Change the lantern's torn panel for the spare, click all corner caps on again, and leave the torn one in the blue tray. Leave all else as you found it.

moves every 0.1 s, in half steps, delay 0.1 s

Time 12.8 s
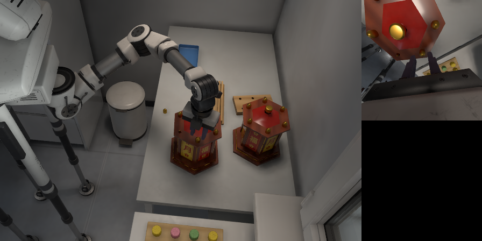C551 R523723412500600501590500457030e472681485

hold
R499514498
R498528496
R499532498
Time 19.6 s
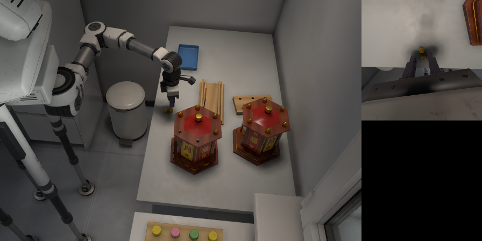C551 R498761485500600500517500401030e419709528

R519396471500510500500
R526400461500510500500
R532408451501510502500
R538414444501510502500
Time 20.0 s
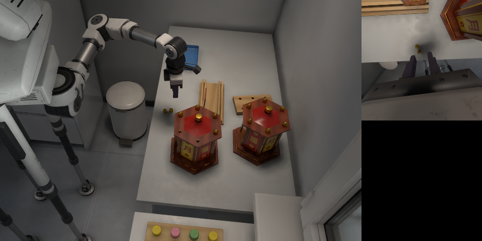C551 R502739478501600500509500400030e425698525

R542422435500508500500
R548432428500508500500
R551442422500510500500
R555452416498510501500
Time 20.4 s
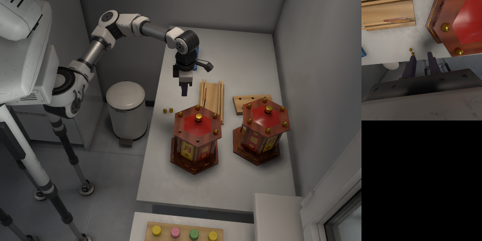C551 R510725466500600501504501400030e440688517

R556462413500510500500
R557470410500510500500
R558480408500510500500
R560490407499510498500
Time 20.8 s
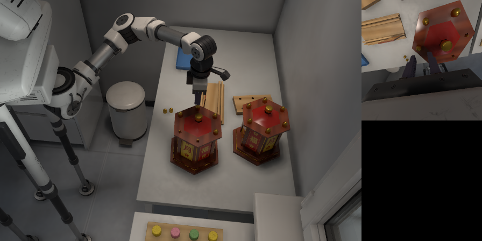C551 R524715445499600500495500400030e456683504

R560502407499510498500
R559514410499508498500
R547530426500506500500
R535540448
